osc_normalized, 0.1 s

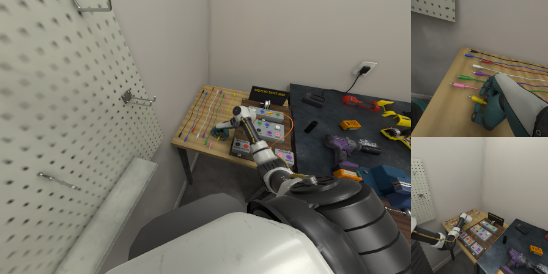R 473 -276 0, -23 31 -92, 80 60 0, 10, tips 18 29 107, 17 65 108, 6 43 74, -10 40 66, -21 39 59. Base. Head -22 53. Camera 62 -32 666, 55 -22 -81, -37 -93 0

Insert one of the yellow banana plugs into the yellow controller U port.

[0.000, 0.000, 0.000, 0.000, 0.000, 0.000, 0.80, 0.000, 0.000, 0.000, 0.000, 0.000, 0.000, 0.000, 0.000, 0.000, 0.000, 0.000, 0.000, 0.000, 0.000, 0.000, 0.000, 0.000, 0.000, 0.000, 0.000]
